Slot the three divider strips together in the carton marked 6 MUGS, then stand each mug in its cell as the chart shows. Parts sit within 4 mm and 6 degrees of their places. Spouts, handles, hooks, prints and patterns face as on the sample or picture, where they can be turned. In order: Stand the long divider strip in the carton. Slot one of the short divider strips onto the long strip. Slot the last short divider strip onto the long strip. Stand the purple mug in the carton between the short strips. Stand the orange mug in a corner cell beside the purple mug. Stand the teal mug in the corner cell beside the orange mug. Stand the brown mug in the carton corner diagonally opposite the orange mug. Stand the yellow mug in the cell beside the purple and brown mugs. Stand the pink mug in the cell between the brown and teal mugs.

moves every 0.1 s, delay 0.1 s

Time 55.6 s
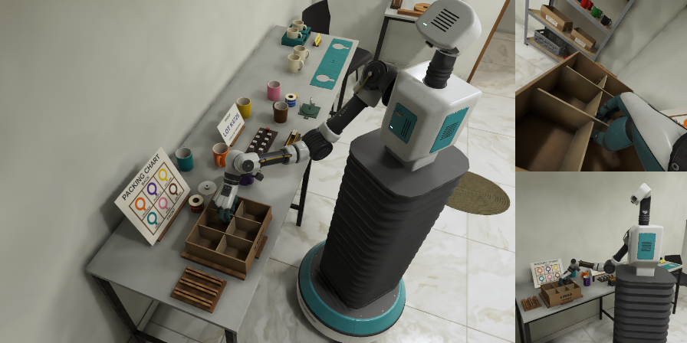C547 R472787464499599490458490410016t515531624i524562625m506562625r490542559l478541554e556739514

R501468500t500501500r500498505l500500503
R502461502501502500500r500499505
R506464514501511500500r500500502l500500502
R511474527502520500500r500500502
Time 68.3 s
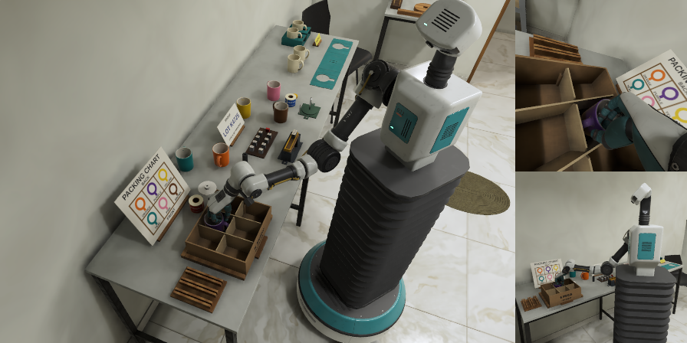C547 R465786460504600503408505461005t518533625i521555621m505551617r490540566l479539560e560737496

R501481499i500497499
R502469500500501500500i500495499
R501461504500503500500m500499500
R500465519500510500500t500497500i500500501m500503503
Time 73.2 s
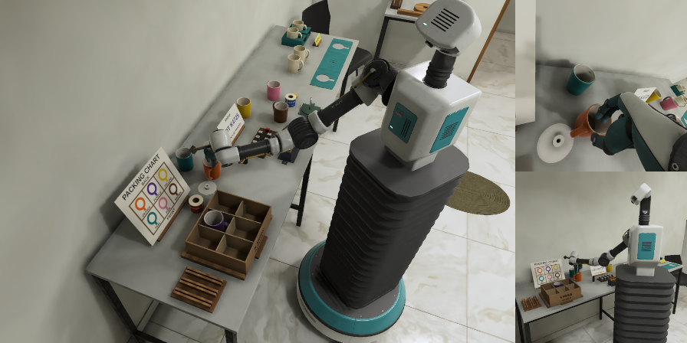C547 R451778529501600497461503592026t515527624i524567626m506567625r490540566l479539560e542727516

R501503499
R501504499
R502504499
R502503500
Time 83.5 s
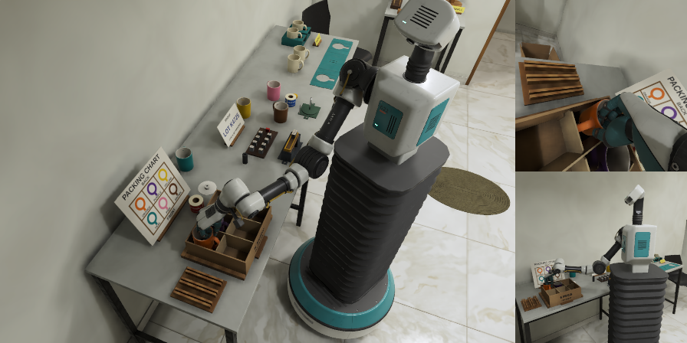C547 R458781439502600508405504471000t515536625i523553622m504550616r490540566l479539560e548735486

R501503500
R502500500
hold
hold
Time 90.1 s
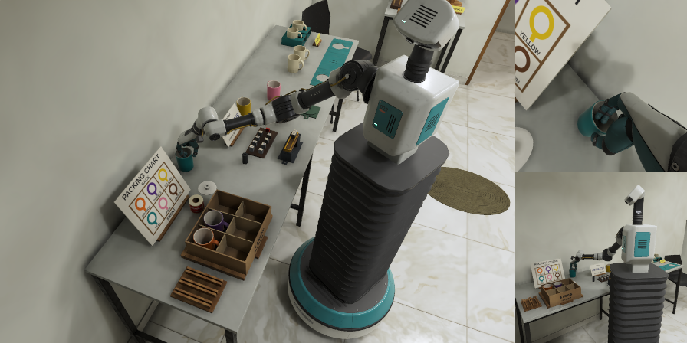C547 R425784546504600499401504509025t515527624i524567625m506567625r490540566l479539560e528727552

R502502500
hold
hold
Rt501507500i497492500m498493500
Rt502516499i497484495m498485493
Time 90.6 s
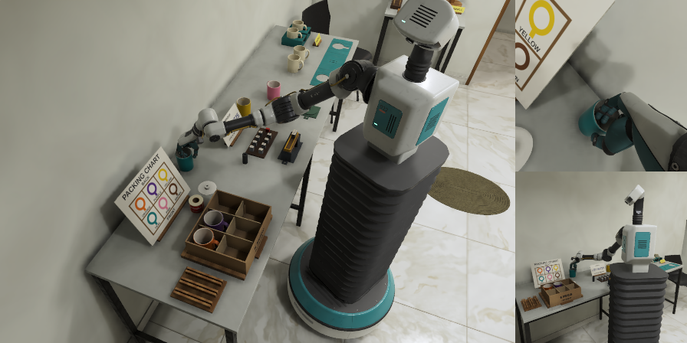C547 R425786546504600499401504509025t515527624i524567625m506567625r490540566l479539560e528727551

Ri498484494m499485492
Rt502516498i499484493m500485491
Rt501518496i499485492m501487490
Rt501524493i499485492m501487490
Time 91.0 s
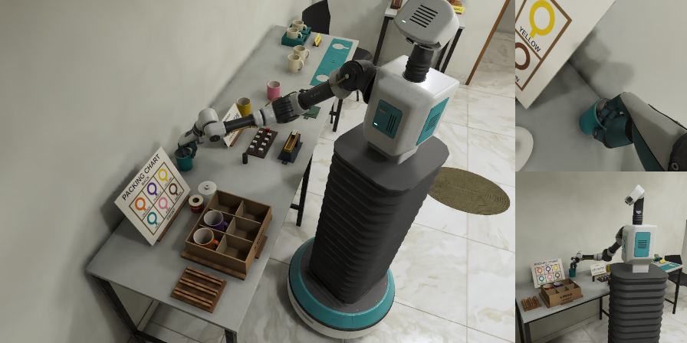C547 R425786546504600499401504509000t517536625i521552621m504551618r490540566l479539560e528727551

Rt502530489i498486492m501487490
Rt501533486i499486491m501489492
Rt499532486m501492494
Rt497532485i498485491
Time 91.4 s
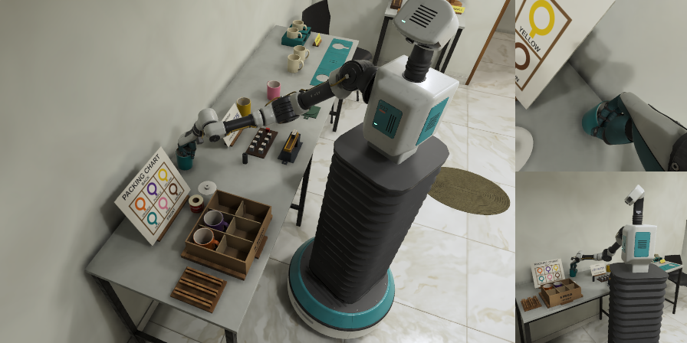C547 R425786546504600499401504509000t518536626i521551620m505547615r490540566l479539560e528727551

R501498499
hold
hold
Rt494514493i498488493
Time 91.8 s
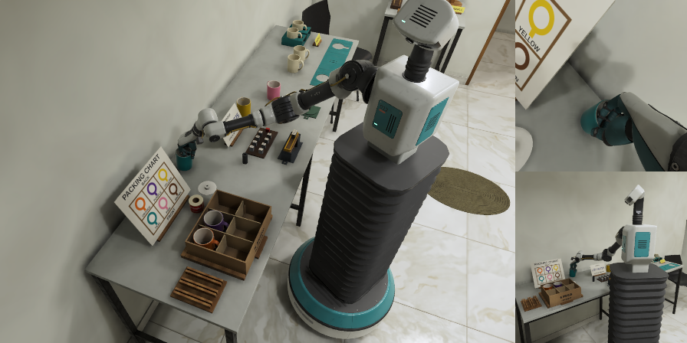C547 R425786546504600499401504509000t518535626i522550620m505547615r490540566l479539560e528727551

R502497500t494520490
R502490500t495524487i499489494
R501480500t497532484m501494496
R501468500t498536483
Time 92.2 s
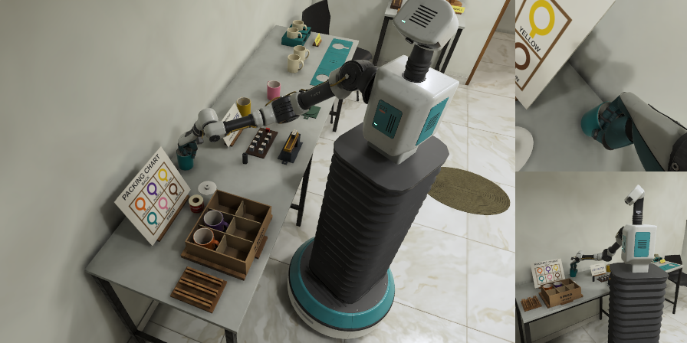C547 R425785546504600499401504509000t516534625i518549619m505546614r490540566l479539560e528727552

R502458500t498534483
R503450499
R505448497
R516455490500501500500
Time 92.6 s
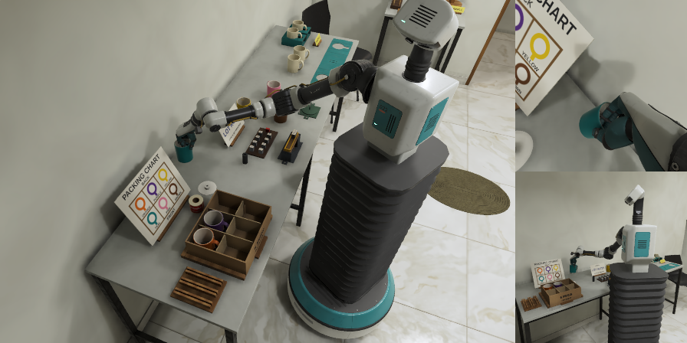C547 R425770546503600499401504509000t516536624i517552620m504547615r490540566l479539560e528722559

R528467481501502499500
R537482474501502498500
R542492470501503498500
R544498469500503498500
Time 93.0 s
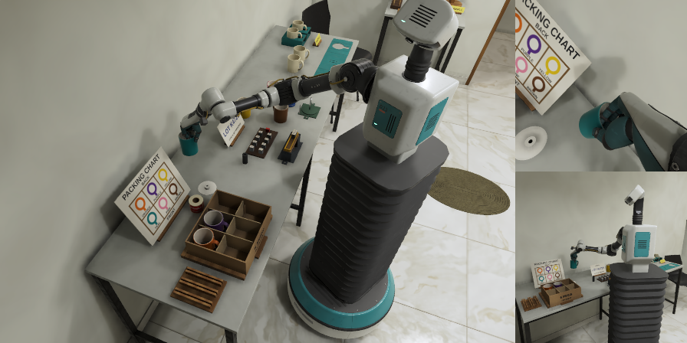C547 R435756539504600500401504511000t516537624i517552620m504548615r490540566l479539560e531718569

R544499469500503498500
R544499469501502498500
R543499468501502497500
R543499468501503497500
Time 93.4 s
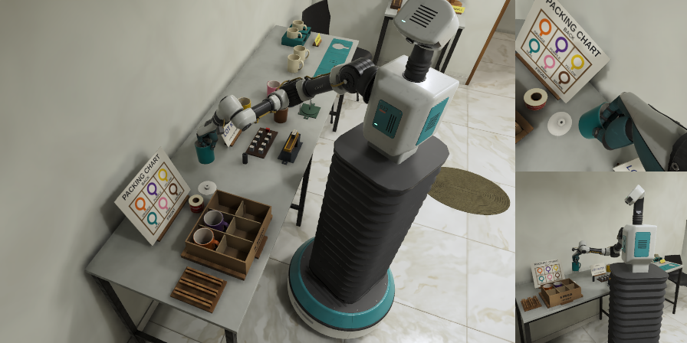C547 R453756526507600501401506515000t516537624i517552620m504548615r490540566l479539560e537722571

R542499469501503498500
R539499471501503498500
R534499474
R525499481500501499500
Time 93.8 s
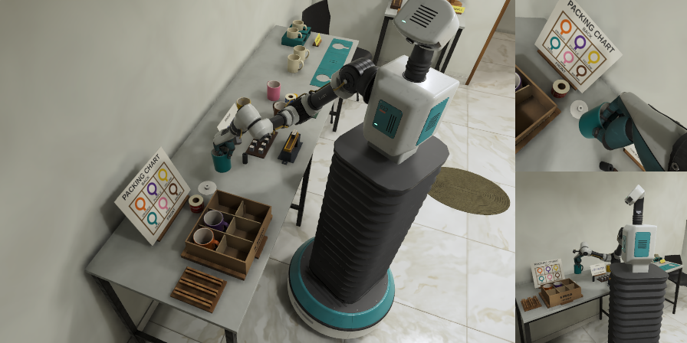C547 R472756513510600501402509520000t516537624i517552620m504548615r490540566l479539560e548740554

R517499487500501499500
R508498494
R503498497
hold
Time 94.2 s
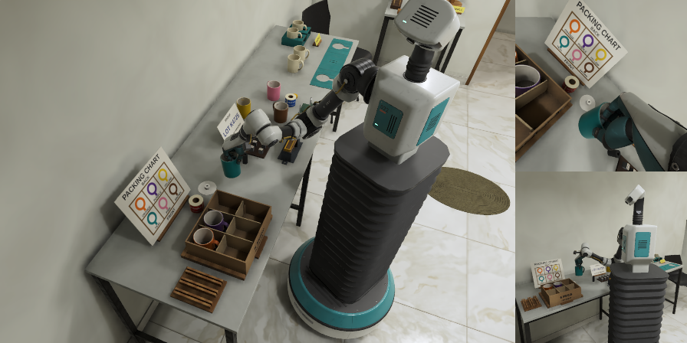C547 R478756508511599501403510521000t516537624i517552620m504548615r490540566l479539560e551744548

hold
hold
hold
R501498498
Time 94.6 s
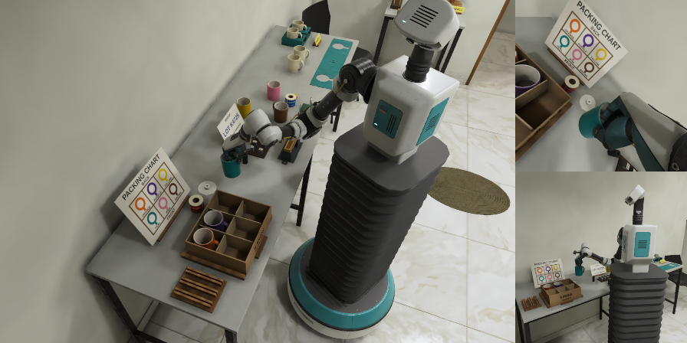C547 R478756508511599501403511521000t516537624i517552620m504548615r490540566l479539560e551744548

hold
R500498498
hold
R501498499
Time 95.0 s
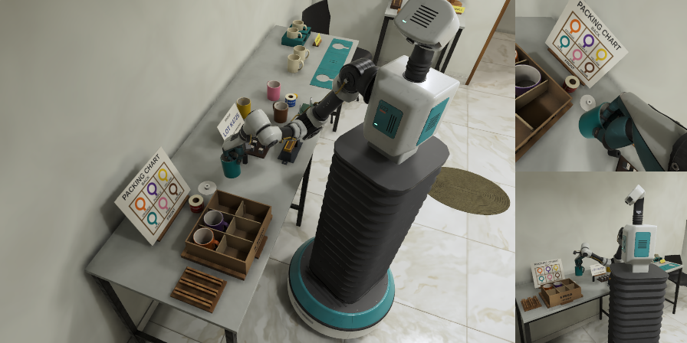C547 R477756508511599501403511521000t516537624i517552620m504548615r490540566l479539560e551744547

hold
B497501500
B489506500
B477512500
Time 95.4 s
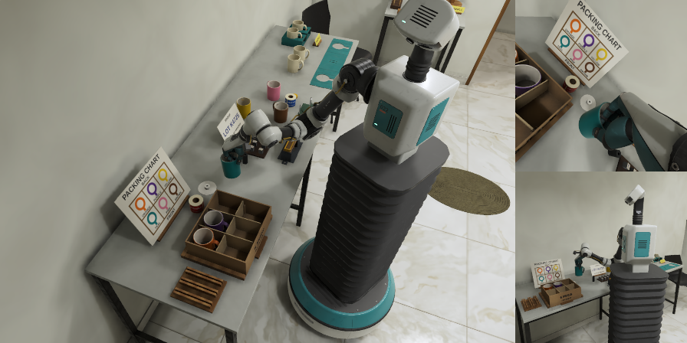C547 R478757508511599501403511521000t516537624i517552620m504548615r490540566l479539560e551744547

B465518500
B456523500
B449527500
B446528500
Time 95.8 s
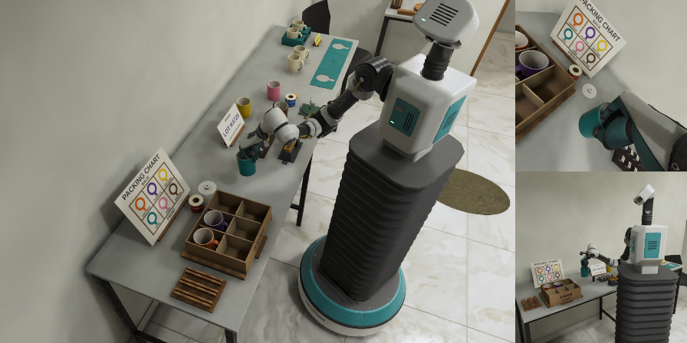C547 R497756511511599501403511521000t516537624i517552620m504548615r490540566l479539560e567744551

B447527501
B451525501
B457522500
B467517500
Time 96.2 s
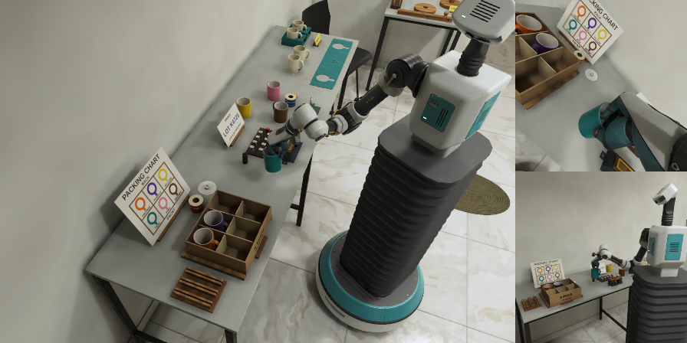C547 R525756517511599501403510521000t516537624i517552620m504548615r490540566l479539560e597744556

B478512500
B490506500
hold
hold
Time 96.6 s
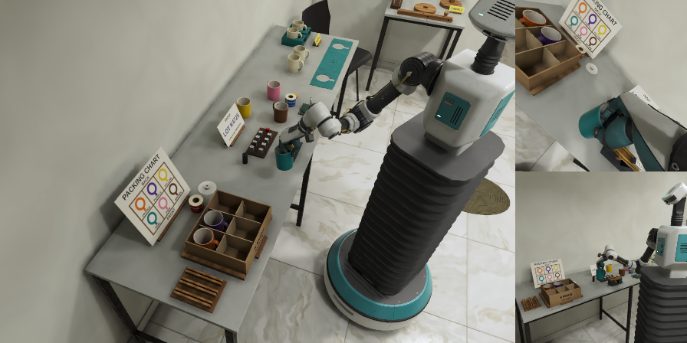C547 R531756518511599501403510521000t516537624i517552620m504548615r490540566l479539560e604744557

hold
hold
hold
hold
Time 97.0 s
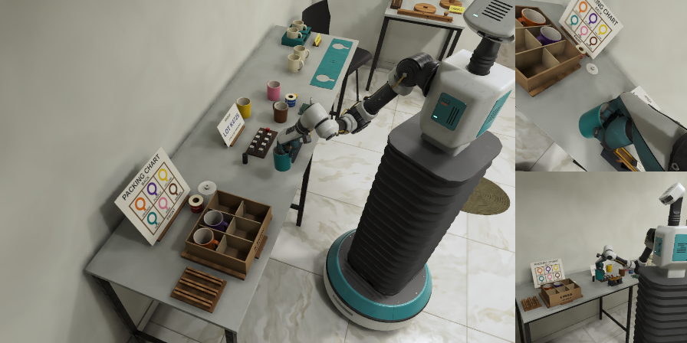C547 R530757518511599501403511521000t516537624i517552620m504548615r490540566l479539560e604744557

hold
hold
hold
R501500498502500502500
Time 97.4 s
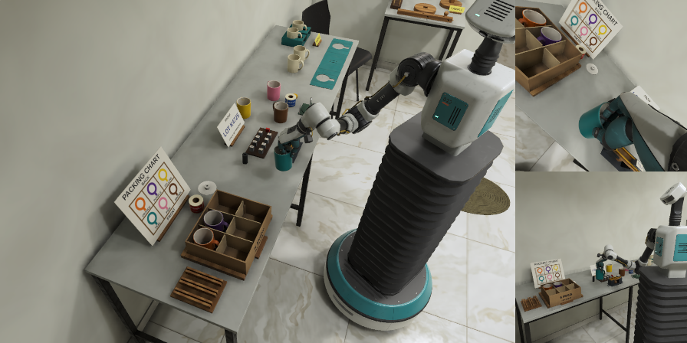C547 R530757518511599501403511521000t516537624i517552620m504548615r490540566l479539560e604744557

R502503497503500503500
R502506495505500505500
R501508494506500506500
R500510493507500506500
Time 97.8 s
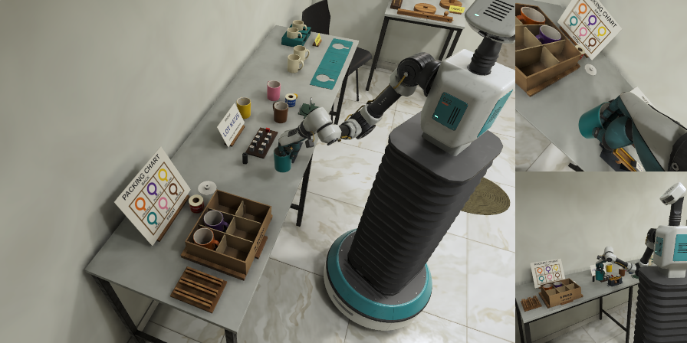C547 R530759517506600506402505521000t516537624i517552620m504548615r490540566l479539560e607747552

R500512494507500506500
R501520496
R501527499502500502500
R501531500
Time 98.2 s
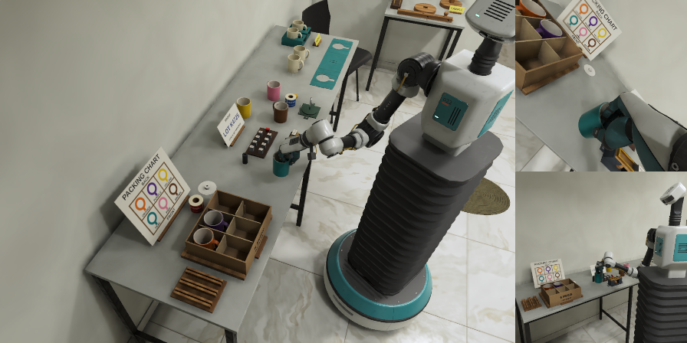C547 R530767515500599513402497521000t516537624i517552620m504548615r490540566l479539560e615751544

R501531500
R501529499
R501525499
R501517499
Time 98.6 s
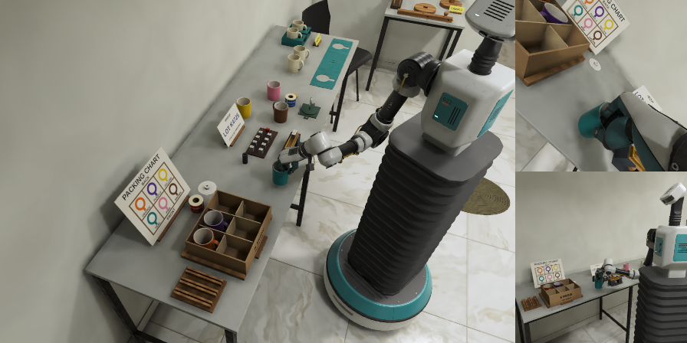C547 R530780515500599513402497521000t516537624i517552620m504548615r490540566l479539560e620752544

R501510499
R501504499
hold
hold
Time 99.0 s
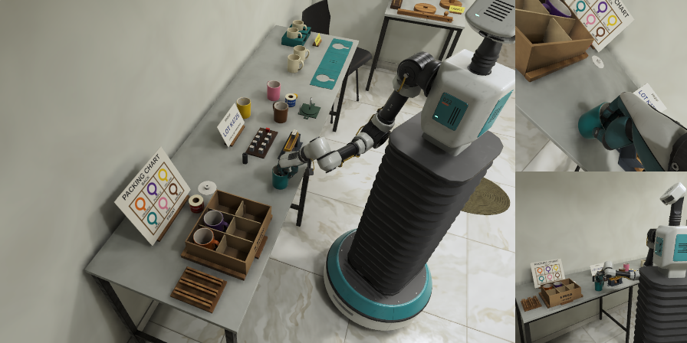C547 R530785515500599513402497521000t516537624i517552620m504548615r490540566l479539560e622752544

hold
hold
hold
R501497500
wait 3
R500502500t498517493i501493497m501496497
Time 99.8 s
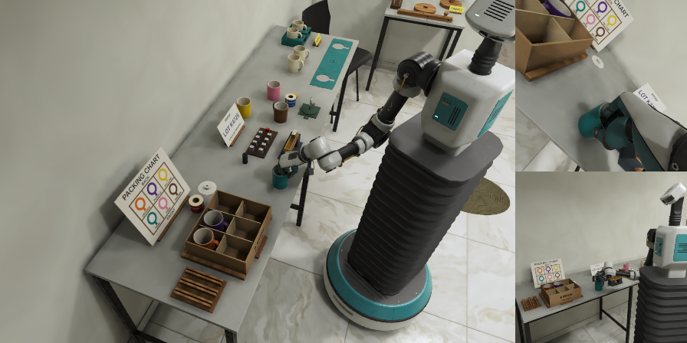C547 R530785516500599513402497521000t516537624i517552620m504548615r490540566l479539560e622752545

R500506500t500499500i500499500m500499500
Rt500498500i500502500m500502500
R501501499t500499500m499502501
R501501499
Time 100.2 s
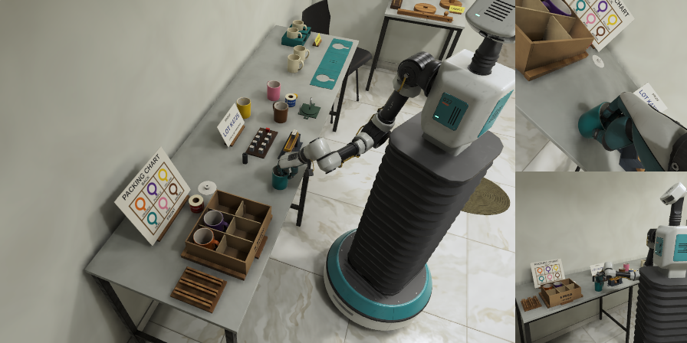C547 R530786516499599513402496521002t517534624i517553621m504548615r490540566l479539560e622752545

R501499499t500499500i500501501m500502501
R501491499t499496500i500503502m500503502
R501480499t499495500i500503501m500501501
R500466499500499500500i501503501m500501503
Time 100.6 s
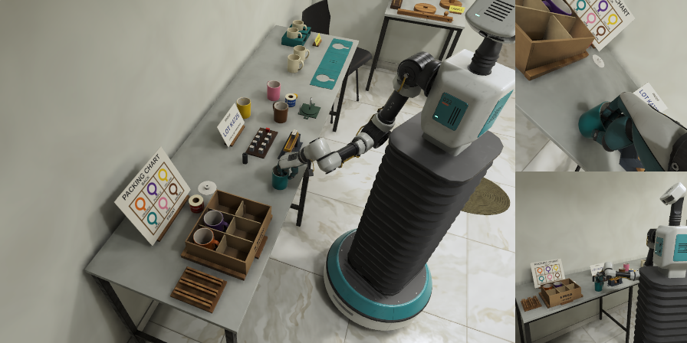C547 R530786516500599514402497521006t516533624i517556622m503551617r490540566l479539560e622752545

R500458499500497500500t499499500i503503502m501506505
R500463498499488500500i505503502m501508506
R499475498499477499500i504503502m502508505
R499487498499471499500i503503501m502506503
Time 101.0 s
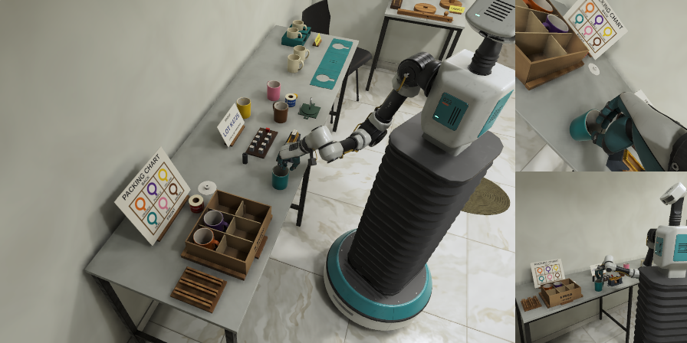C547 R530771515498599513401496514014t515529624i520560624m504557622r490540566l479539560e618751547

R498494498498470499500
R498498497498470498500i501502501m501502501
R498499496498469498500
R498499496498469499500m500501500
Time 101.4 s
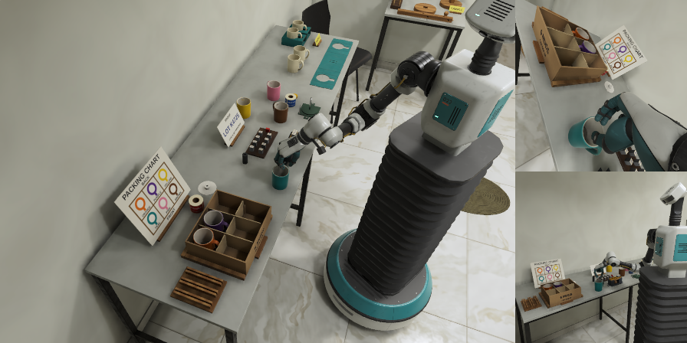C547 R528768515495599510404498471018t515530624i523563625m506563625r490540566l479539560e613744566

R498499497498469498500
R498499497499470498500
R497499497499470498500
R497499496499469498500
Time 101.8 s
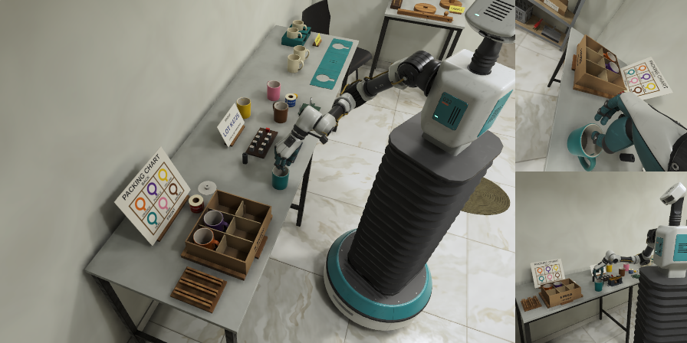C547 R527768514494600506426500433019t515530624i523564626m506564625r490540566l479539560e603729584

R497499497499470498500
R496499497499470498500
R496498497500469498500
R497498496501469498500
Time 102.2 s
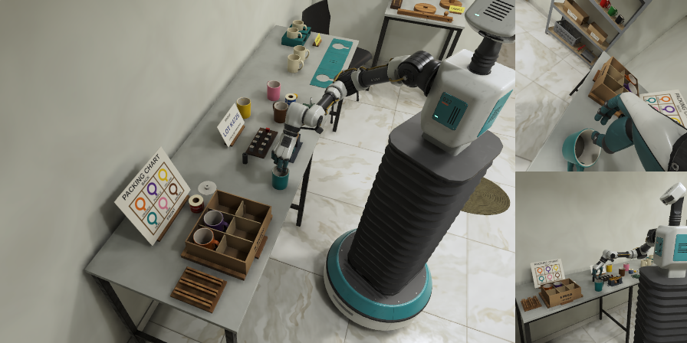C547 R526768513495600503462501407019t515530624i523564626m506564625r490540566l479539560e594719588

R498499496501469498500
R498499496500469498500
R498498496501469498500
R498498496501472498500
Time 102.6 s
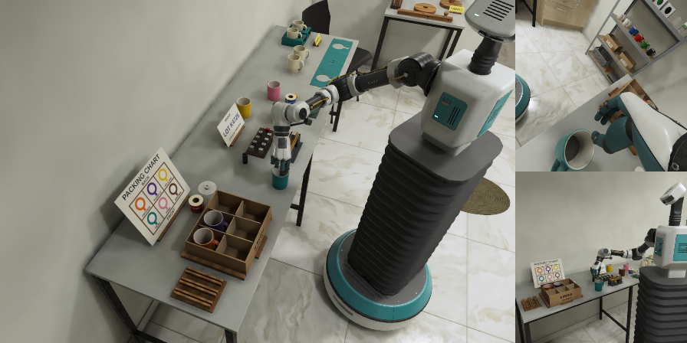C547 R525768511497600502506502400019t515530624i523564626m506564625r490540566l479539560e588722579

R498498497501475499500
R499499498501481499500
R500499499502488500500
R501498500501494500500
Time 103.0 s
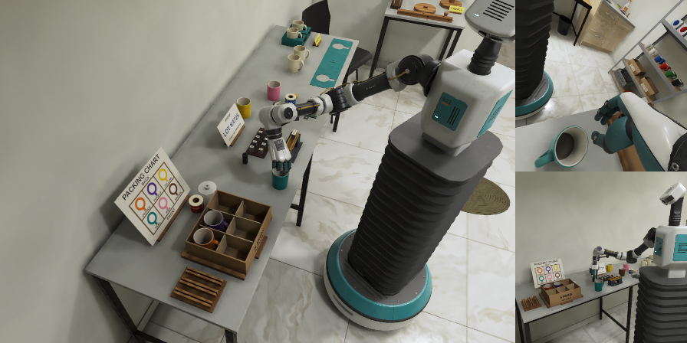C547 R524768510498600502541503409019t515530624i523564626m506564625r490540566l479539560e582726565

R501498500
hold
hold
hold
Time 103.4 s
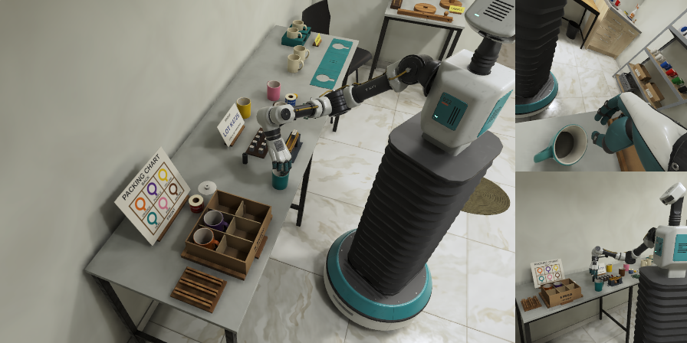C547 R524768510498600503546503411019t515530624i523564626m506564625r490540566l479539560e581727562

B499498500
B495491500
B490483500
B485476500
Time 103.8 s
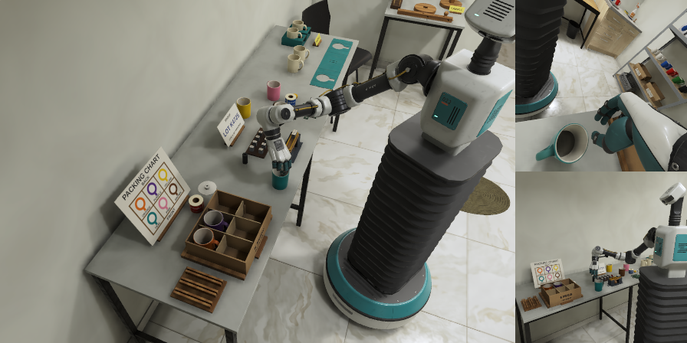C547 R523768512498600503546504411019t515530624i523564626m506564625r490540566l479539560e581727564

B484473500
B485474500
B488479500
B492488500
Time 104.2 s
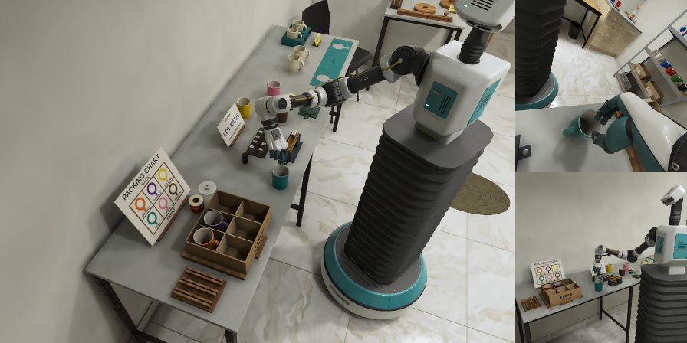C547 R521769527499600502546503411019t515530624i523564626m506564625r490540566l479539560e579727577

hold
hold
hold
hold
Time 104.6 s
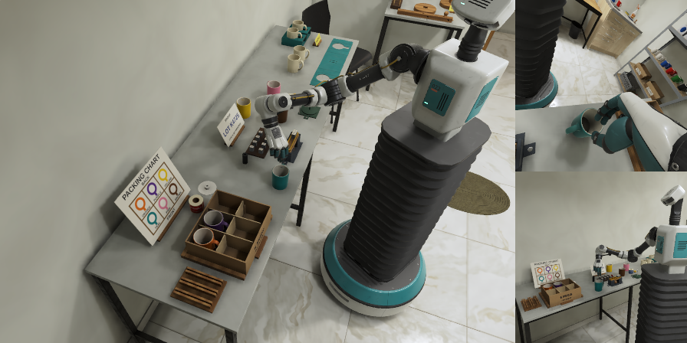C547 R522768527498600503546503411019t515530624i523564626m506564625r490540566l479539560e579727580

hold
hold
hold
hold
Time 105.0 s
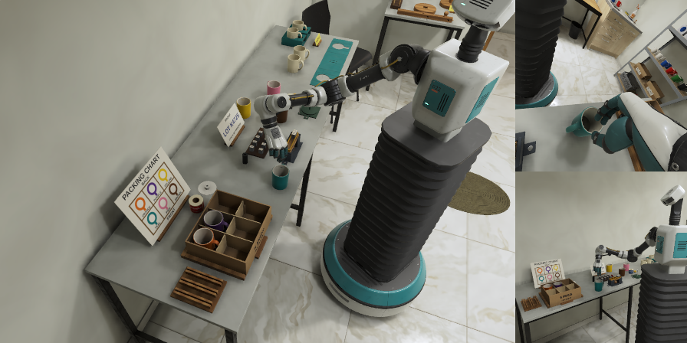C547 R521769528499600503546503411019t515530624i523564626m506564625r490540566l479539560e579727580

hold
hold
R502504499500502500500t500497500i500504499m500504500
R503510500500505500500
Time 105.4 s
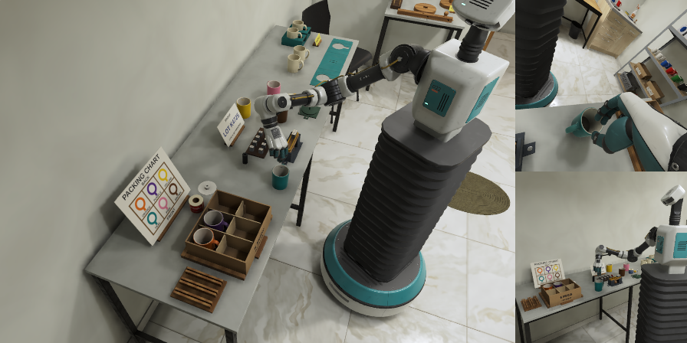C547 R521768528498600503546503411019t515530624i523564626m506564625r490540566l479539560e579727580

R504516499500508500500i500503500
R505518498500510500500
R505516497500508500500
R503511498500506501500
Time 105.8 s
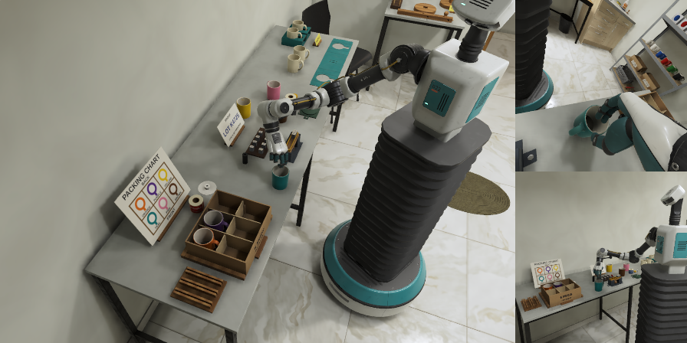C547 R523776528499600503535503406026t515527624i523567625m506568625r490540566l479539560e582729582

R502505499
hold
hold
hold
R501500499
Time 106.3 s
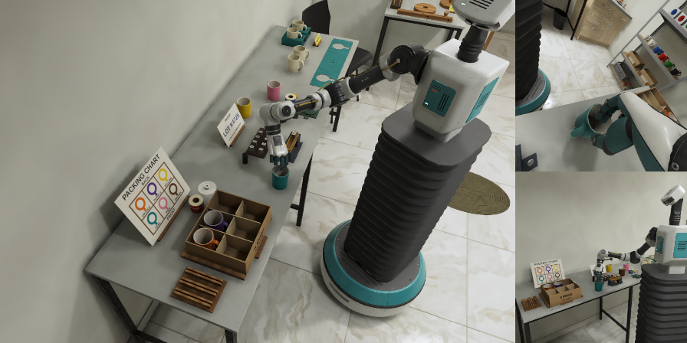C547 R523778527499600503531503405026t515527624i523567625m506568625r490540566l479539560e584730583

R501502499
R500504499501500499500
R500504500
R501504500500500500500
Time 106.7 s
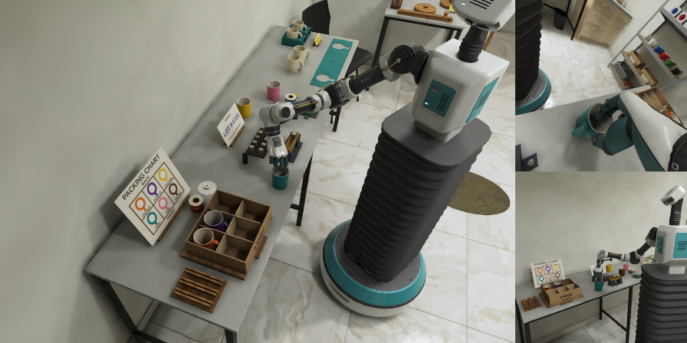C547 R523780527499600504531504405026t515527624i523567625m506568625r490540566l479539560e584731581

R502504500
R502504499
R501504499
R501504499
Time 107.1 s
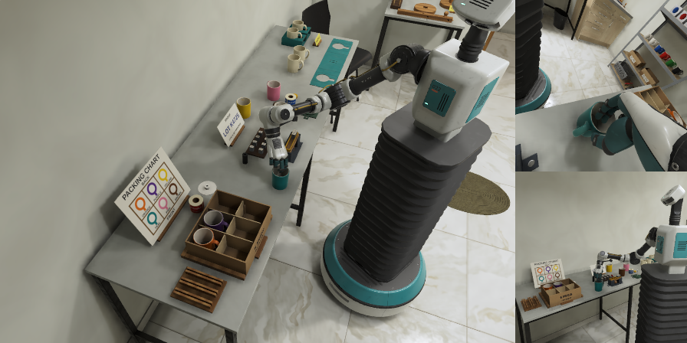C547 R523782527499600503531503405026t515527624i523567625m506568625r490540566l479539560e585732580

R501504500
R501504500
R501505500
hold
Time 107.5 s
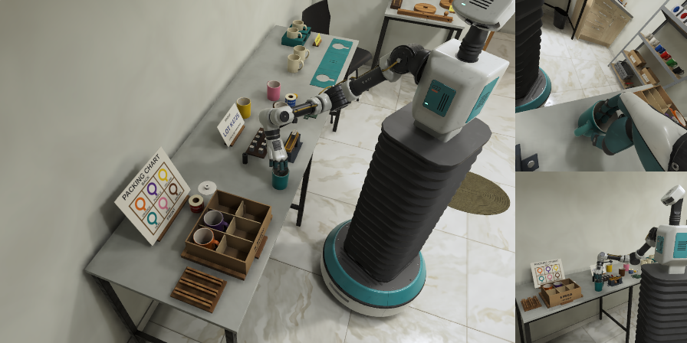C547 R523785527499600503531504405026t515527624i523567625m506568625r490540566l479539560e585733579

R501500499
hold
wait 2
Rt502516499i498492500m498491500
Ri498484495m498484493
